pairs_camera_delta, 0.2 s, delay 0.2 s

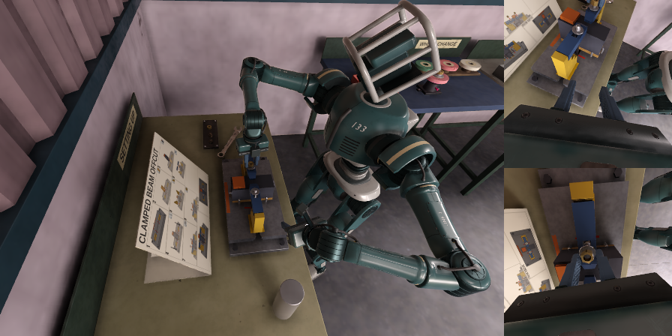R -3 -20 986, -4 66 75, 96 -19 22, 29. L 126 174 805, -30 -5 95, 93 -25 28, 44. Base. Camera 896, 5 -66 -75

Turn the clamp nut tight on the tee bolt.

R: position x=+0 y=+0 z=+0 rotation rx=+1.0 ry=-14.7 rz=-16.6 | L: position x=+0 y=+0 z=+0 | base forward=+0 left=+0 turn_left=+0.0
